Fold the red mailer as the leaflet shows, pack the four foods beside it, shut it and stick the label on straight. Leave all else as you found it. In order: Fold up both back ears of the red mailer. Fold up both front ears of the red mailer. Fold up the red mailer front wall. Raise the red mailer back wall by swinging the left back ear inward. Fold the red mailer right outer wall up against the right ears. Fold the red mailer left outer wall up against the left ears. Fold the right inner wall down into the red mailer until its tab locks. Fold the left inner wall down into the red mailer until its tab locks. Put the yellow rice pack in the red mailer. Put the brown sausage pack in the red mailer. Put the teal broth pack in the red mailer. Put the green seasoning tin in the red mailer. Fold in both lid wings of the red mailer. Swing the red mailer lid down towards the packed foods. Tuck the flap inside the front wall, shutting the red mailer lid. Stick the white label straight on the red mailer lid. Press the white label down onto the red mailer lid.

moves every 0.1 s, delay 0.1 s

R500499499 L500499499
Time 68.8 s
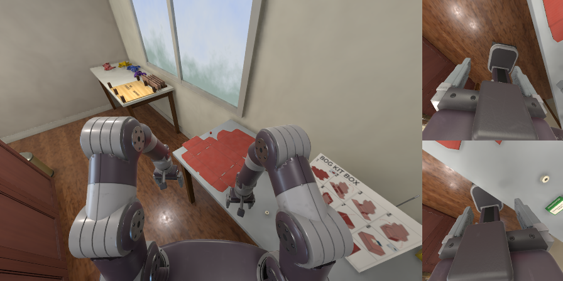C544 R534681325500600501600500497094e539557304 L452664344500600500600500496094e454550303 E502544

E499509
E496529
E493549
E492555
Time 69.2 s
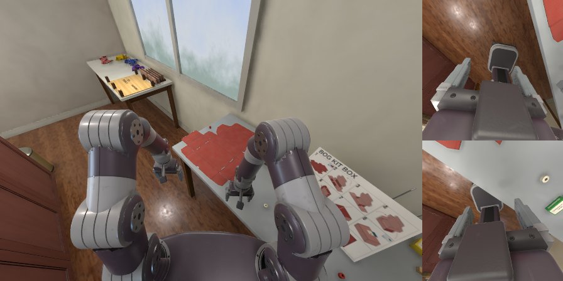C547 R533680326500600501600500498094e538556305 L451663344500600500600500497094e453549303 E502547

E494541
hold
hold
hold
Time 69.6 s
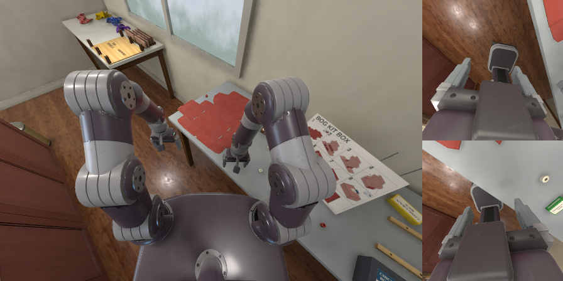C557 R531676329500600501600500500094e536553308 L449659345500600500600500500094e451546304 E500557

hold
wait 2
R503478502 L486491505
R506457505 L471482511
R507447506 L464478513
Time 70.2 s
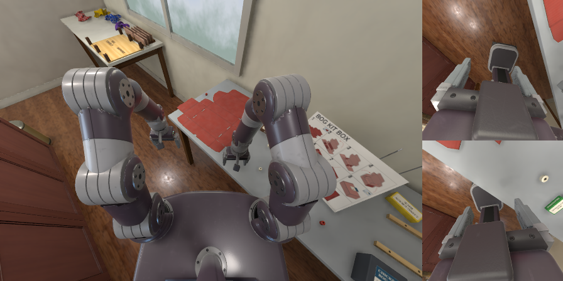C557 R531670330500600501600500500094e539547302 L444657347500600500600500500094e448545303 E500557

R507449505 L465479513
R506458505 L471483511
R505469504 L479487508
R504483502 L489493504
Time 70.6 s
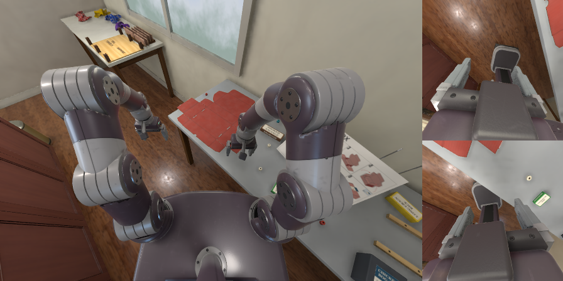C557 R534653332500600501600500500094e543539292 L432650352501600500600499500094e444544303 E500557

hold
R501499499 L500499499
hold
hold
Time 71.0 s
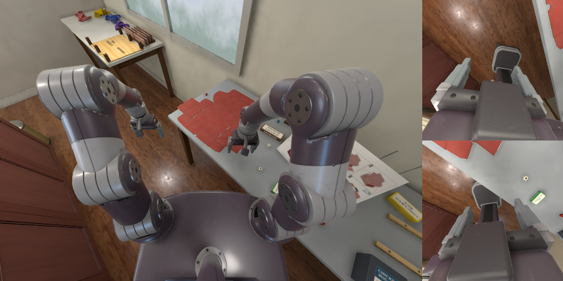C557 R535649333500600501600500500094e543537290 L429648353500600500600500500094e443544303 E500557

hold
hold
R500499498 L501498498
hold
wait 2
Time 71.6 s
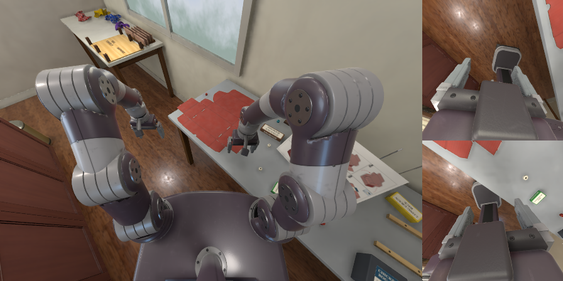C557 R535649333500600501600500500094e543537289 L430648353500600500600500500094e443544303 E500557

hold
B501502498
B504507493
B508514486
B512522478
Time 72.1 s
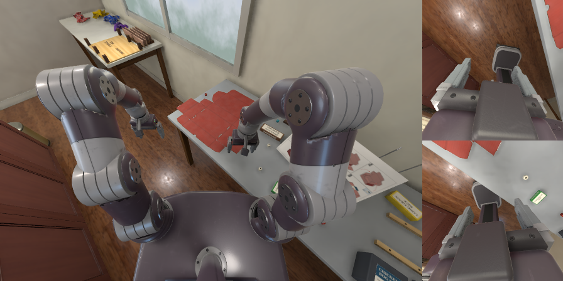C557 R534648333500600501600500500094e542537290 L429648353500600501600500500094e442544304 E500557

B517529471
B521536464
B525541458
B529546453
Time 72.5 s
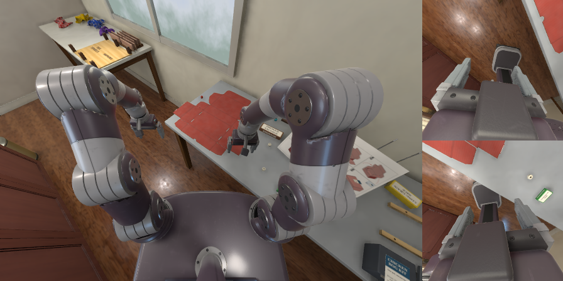C557 R534648333500600501600500500094e543537290 L429648353500600500600500500094e443544303 E500557

B532552448
B534555444
B536558440
B538560438
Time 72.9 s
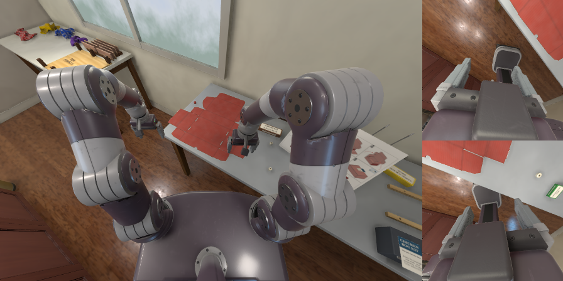C557 R535648333500600501600500500094e545537289 L429648353500600500600500500094e445544300 E500557

B538561437
B539562437
B538561437
B537559439
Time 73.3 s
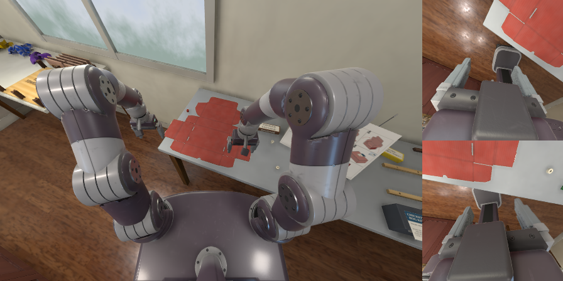C557 R535648333500600501600500500094e544537290 L430648353500600500600500500094e444544303 E500557

B536557441
B533553446
B530549450
B527544455
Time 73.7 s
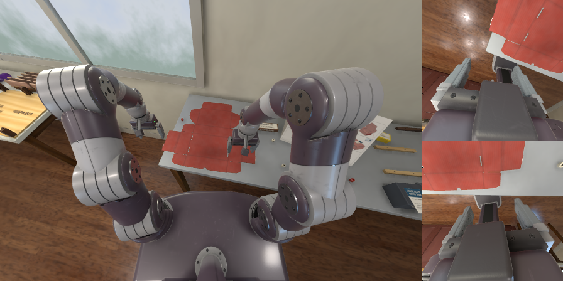C557 R535649333500600500600500500094e544537289 L430648352500600500600500500094e444544302 E500557

B524539460
B519533467
B515526474
B511519481
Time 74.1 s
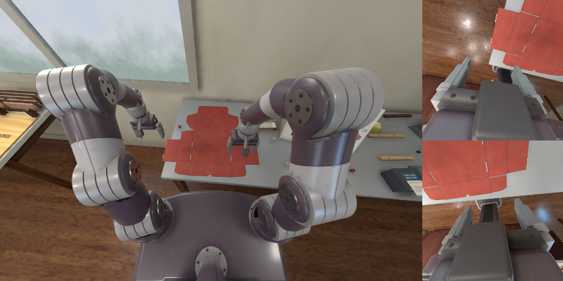C557 R535649332500600500600500500094e545537288 L430648352500600500600500500094e445544301 E500557

R503499498500500500500 B506511489
hold
hold
hold
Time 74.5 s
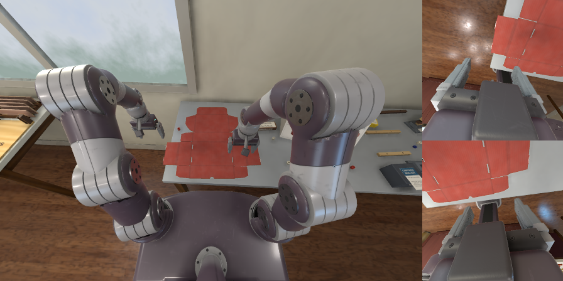C557 R535648332500600500600500500094e544537289 L430648352500600500600500500094e444544302 E500557

hold
hold
hold
hold
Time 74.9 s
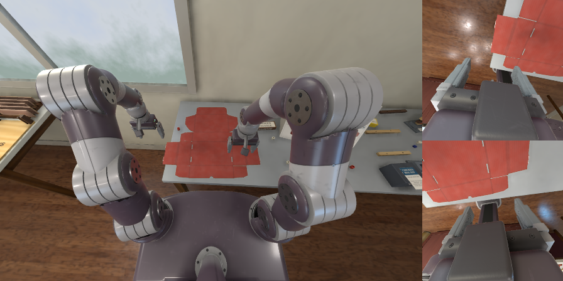C557 R535649333500600500600500500094e543537289 L430648353500600500600500500094e443544303 E500557

hold
hold
hold
hold
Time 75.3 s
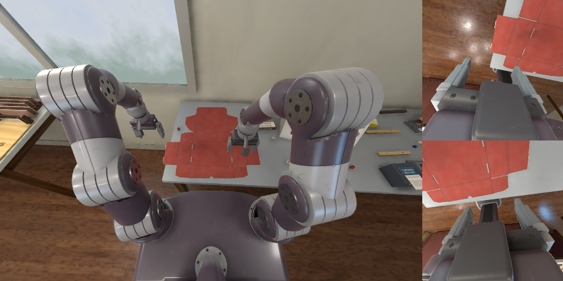C557 R535648333500600500600500500094e543537289 L429648353500600500600500500094e443544303 E500557

R500502499 L500502499
R500508499e500509500 L500508499e500509500
R501516499e500518499 L501516499e500518500
R501523499e500523500 L501522499e500523500
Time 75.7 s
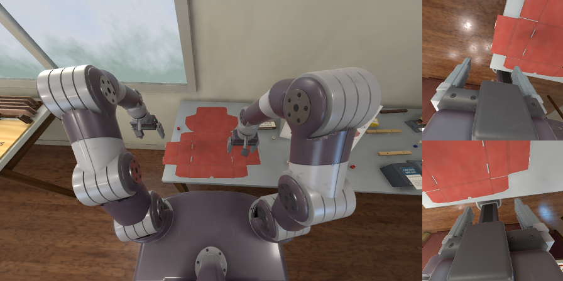C557 R535649333500600500600500500094e543538290 L430649353500600500600500500094e443544303 E500557

R500527499e499524504 L500526499e499524503
R500525498e499523503 L500525499e499523502
R500522499e500521501 L500522499e500522501
R501519499e500520499 L501518499e500520499
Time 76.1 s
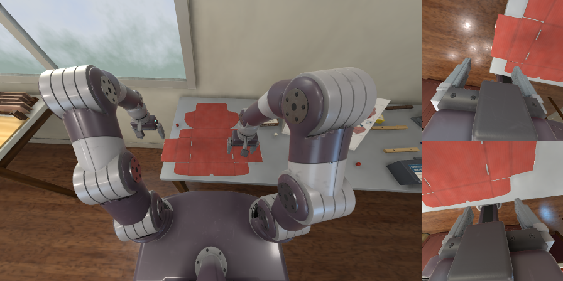C557 R535650333500600500600500500094e543538291 L429650353500600500600500500094e443545303 E500557

R501519499e500521499 L501518498e500521499
R501520499e500521500 L501520499e500522500
R500520499e500521500 L500521499e500522500
R500516499e501520497 L500516500e500519498
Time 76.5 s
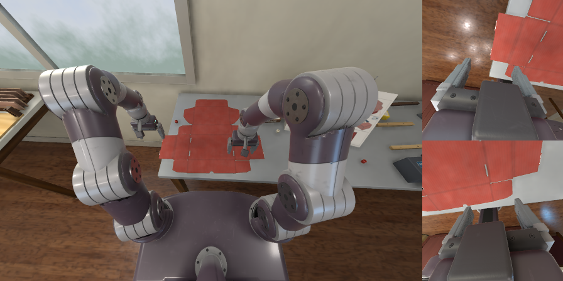C557 R535650333500600500600500500094e543537291 L430650353500600500600500500094e443544304 E500557

R500509499e501514495 L500508499e501513497
hold
R501499499
hold
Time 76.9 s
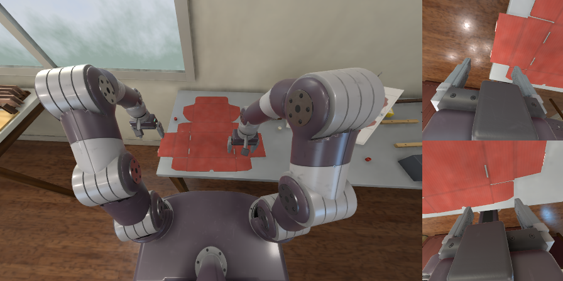C557 R535648333500600500600500500094e543537289 L429648353500600501600500500094e443544302 E500557

hold
R500501501500500500460 L501501501500500500460
R503504511501500500460 L505504508501500500460
R506508524501500500460 L509509518502500500460
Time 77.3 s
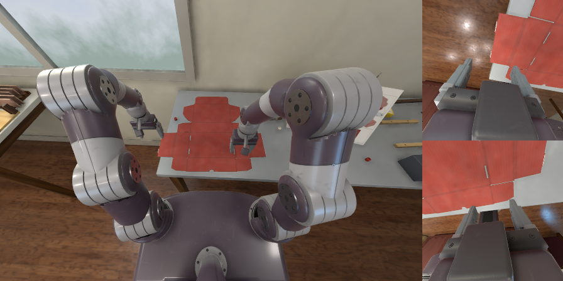C557 R535649334500600500600500500058e543538290 L430648353500600500600500500073e443544303 E500557

R510514540502500500460 L514516530503500500460
R513518553503500500467 L517521539503500500460
R514521559503500500500 L520523544504500500460
R514520559503500500500 L520523544504500500460
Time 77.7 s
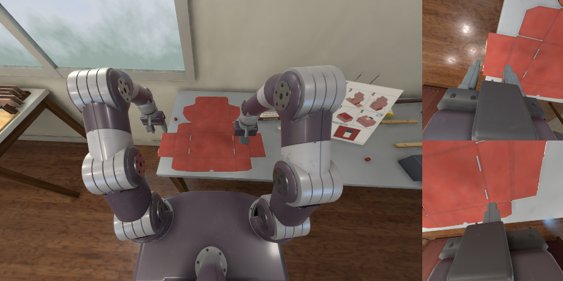C557 R540656355500600503600500500000e544547307 L437657369500600504600500500054e445554315 E500557

R514520559504501500500 L520523543504500500500
R515520558504501500500 L519523540504500500473
R514521556 L515527531500500500500
R512524551 L510530522496500500500
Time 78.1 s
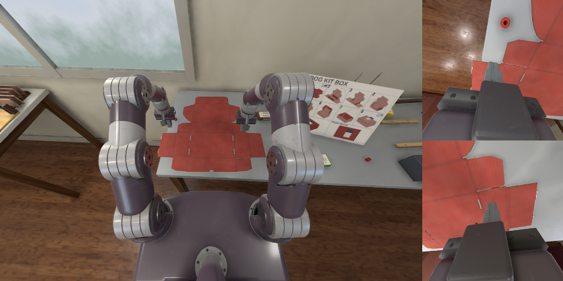C557 R545664376500600505600500499000e546558320 L444666384500600507600500500000e448564324 E500557

R508527533498500500500 L504527511495500500500
R504529515495500500500 L501522503496500500500
R501524503 L499516499
R500517499499500500500 L499512498
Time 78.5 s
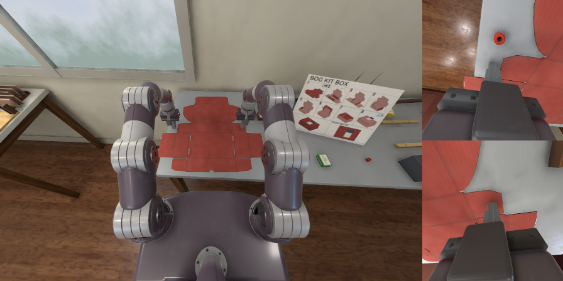C557 R548676388500600500600500500000e548575331 L445677388500600500600500500000e449577332 E500557

R500508499 L500507498
hold
hold
R500508499 L504507497499500500500
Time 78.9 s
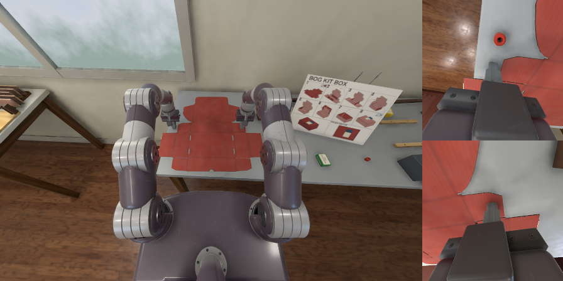C557 R548678390500600500600500500000e548579335 L445678390500600501600500500000e449579335 E500557

R500509498 L508507497
L513507497
R500510498 L516505497499500499500
L513499498500500495500
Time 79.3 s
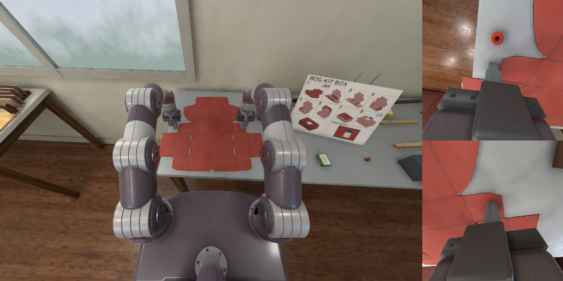C557 R549678390500600501600500499000e549579335 L448678390499600500600501500000e452579335 E500557

L509492499500500491500
L507486500501499485500
L509483500503499482500
L514482499504499481500
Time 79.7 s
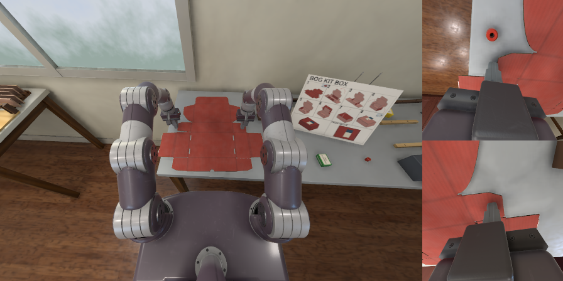C557 R549677390500600501600500500000e549579334 L450674389514599502599486500000e449577333 E500557

L521479499505499483500
L535476499507498488500
R499509498 L549478499507498493500
R500499497 L554488500503499497500
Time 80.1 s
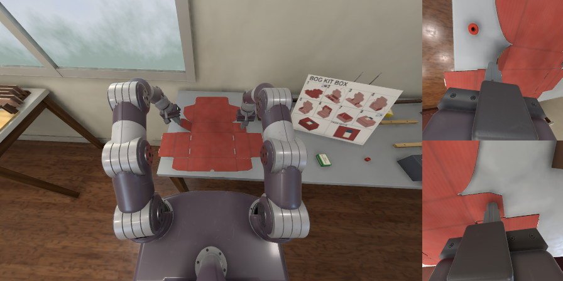C557 R548677390500600501600500500000e549579335 L462664389533594512594467499000e448568328 E500557

R504490497 L552502500498500499500
R521490498 L544518499494502500500
R537496498 L532528498493503499500
R530507498 L520529498493503499500
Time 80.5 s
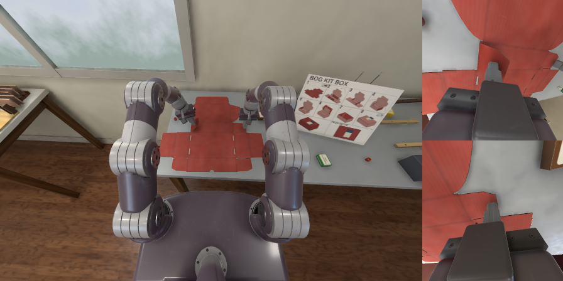C557 R554675388500600500600500500000e551576332 L479668388533594507594467500000e456570328 E500557

R511513499 L510524499495502500500
R498511499 L504514499
R493506499 L501507498500500499500
R489506499
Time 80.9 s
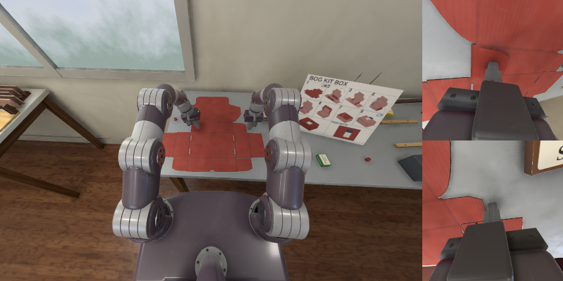C557 R559678389500600501600500499000e555579334 L483676389533594501594467500000e459579334 E500557

R486506499
hold
hold
hold
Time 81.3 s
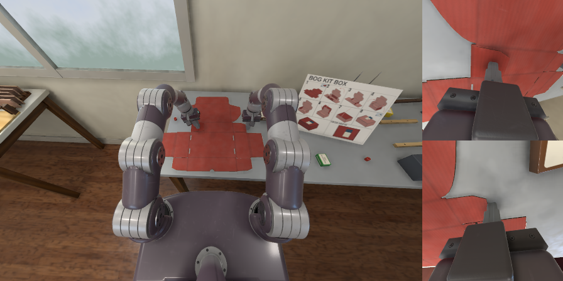C557 R557678389501600501600499499000e553579334 L482675389534594501594466500000e459580334 E500557

R493499499500500505500
R492492499501500509500
R491486499502500514500
R489482499503500518500
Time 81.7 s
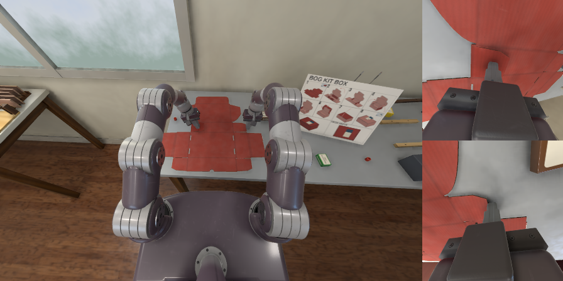C557 R556675389490600502600510499000e555576333 L482675389533594501594467500000e458579334 E500557

R485481499504500520500
R478480499505501518500
R464477499507502512500
R450478499506502506500
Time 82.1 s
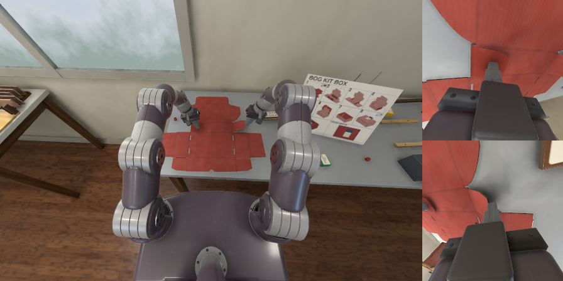C557 R548667389468594510595532500000e558570329 L482675389533594501594467499000e458579334 E500557

R446487501 L500506498
R448501500499500502500
R457519500494498501500
R467529500492497501500
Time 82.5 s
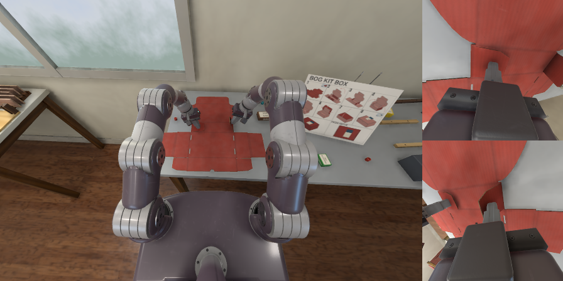C557 R530665389466594511594534499000e550568328 L483675389534594501594466499000e459579334 E500557

R479529500493497501500
R489523499496498501500
R497512499498499500500
R499505499
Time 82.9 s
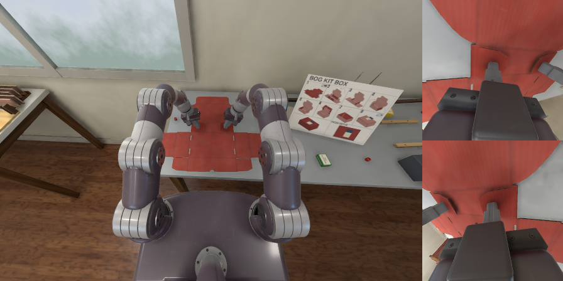C557 R522675389466594501594534500000e545579334 L483675389534594501594466500000e459579334 E500557

hold
hold
R503493499503501499500 L497494499503499501500
R508480499507502498500 L492481498506498502500
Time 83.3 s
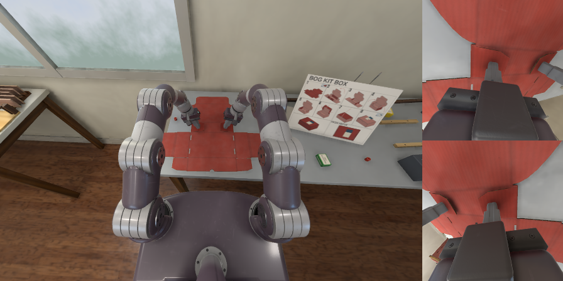C557 R522675389467594502594533500000e545578333 L482675389534594502594466499000e459578333 E500557

R517463496509503496500 L482462496508497505500
R524453490507503493500 L474451491508497508500
R529460476501501491500 L470458475502499509500
R530473462495499490500 L469473459494501510500
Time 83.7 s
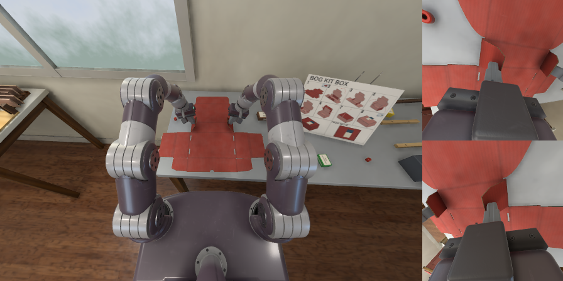C557 R531659384475596512597525499000e547561323 L473659384525596512597475500000e457561322 E500557

R527488451491498490500 L470489449490502510500
R523498445491498490500 L471499444490502510500
R518508442494499492500 L472508442492502508500
R514514443497499493500 L472514444495501507500
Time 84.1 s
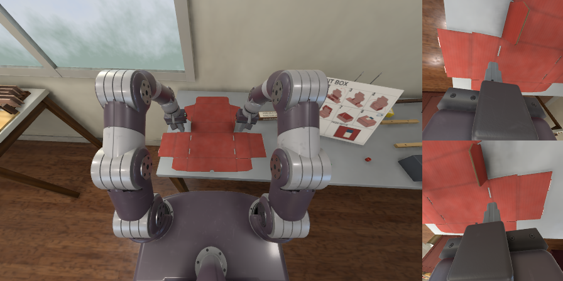C557 R540657366486599503599514499000e548553315 L462657365513599501599487500000e455553314 E500557

R512518443498499493500 L472517445496500507500
R511519444498500493500 L472518446496500506500
R511519445499500494500 L472518446496501506500
R510517448499500494500e499495492 L474517449496501506500
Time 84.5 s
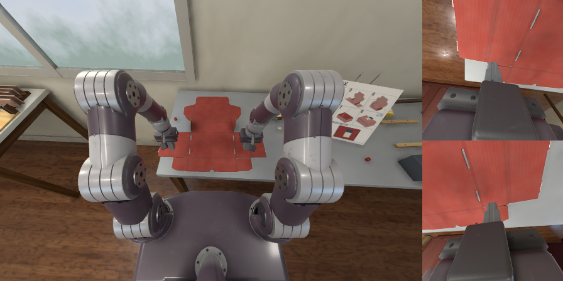C557 R545665343496600501600504499000e548548307 L451664343505600496600495500000e451549308 E500557

R506510466 L484510467
L494503487499500502500
hold
R500500500
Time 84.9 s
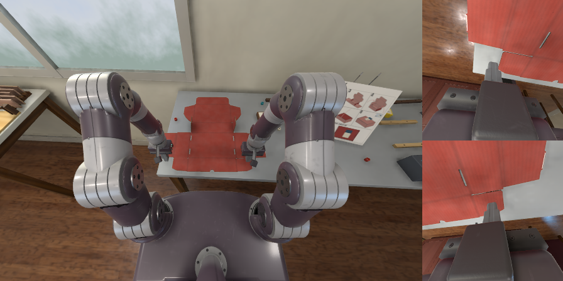C557 R547669332500600500600500500000e548548305 L445669332500600493600500500000e449549306 E500557

R501502499 L500502498
R502515497 L500516496504500500500
R503528497500501500500 L501530494507500500500
R502528498 L502528495505500500500
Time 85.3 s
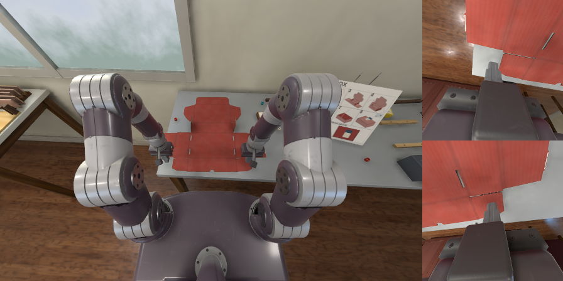C557 R548676331500600500600500499000e548552310 L445675331500600498600500500000e448553309 E500557

R501519499 L503518497
R500509499 L505508498501500500500
R500510499 L507505499
L510505499
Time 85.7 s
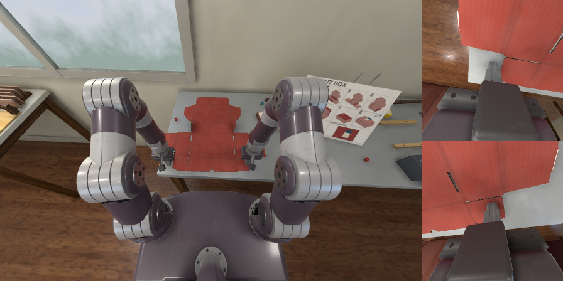C557 R549679332500600501600500499000e549555313 L447679332499600501600501499000e450555313 E500557

R500510499 L512504498499500499500
L511498499499500496500
L508491499499500491500
L505486501498500486500
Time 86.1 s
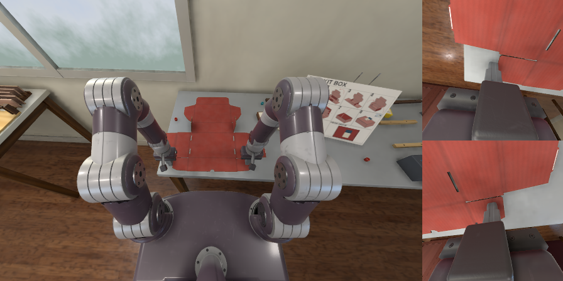C557 R549679332500600500600500499000e549555312 L449678331505600500600495499000e449554311 E500557

L507483501498500482500
L512481501496500482500
L519479501494501484500
L533476501495501489500
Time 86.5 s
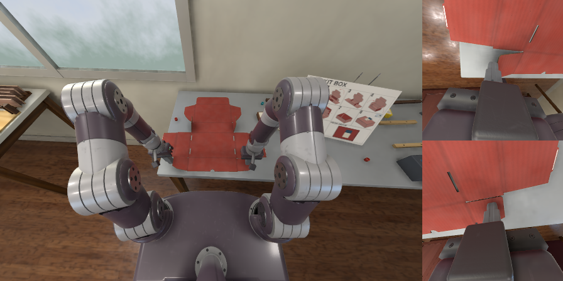C557 R549679332501600501600499499000e550555313 L452671331526596496597474499000e445553307 E500557

R500508499 L547478501498500494500
R500499499 L553488501500500497500
R504490498 L552502499
R522490499 L543517498
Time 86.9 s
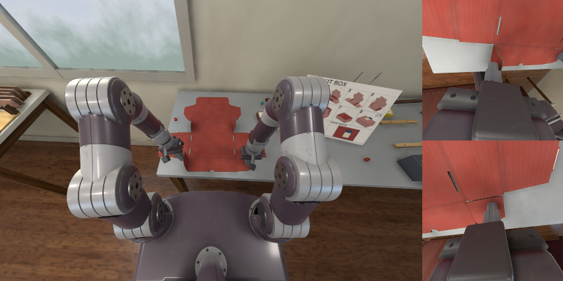C557 R548678331500600500600500499000e548554311 L469664331533594493594467499000e450549302 E500557

R537497498 L533527498
R530508499 L521529498
R512513499 L511525498500500500500
R498511499 L503514498
